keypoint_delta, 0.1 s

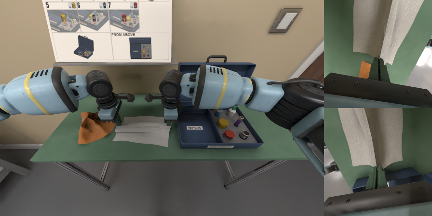R 31 392 312, -1 100 5, 0 -5 100, 2. L -200 393 312, 1 100 4, 0 4 -100, 2. Base. Head 0 44. Camera 458, 0 69 72, 100 0 0

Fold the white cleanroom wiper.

R500467469500500492500500501 L499467467500500492500500501 B500500500
